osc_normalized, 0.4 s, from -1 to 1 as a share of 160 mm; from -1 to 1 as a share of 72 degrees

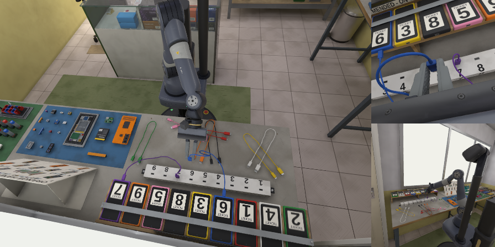R 588 163 165, 77 -4 -63, -3 -100 2, 15. Base. Camera 895 249 908, -52 -14 -84, -14 99 -8

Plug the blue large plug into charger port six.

[0.119, 0.012, -0.256, 0.005, -0.065, 0.003, 1.00, 0.000, 0.000, 0.000]
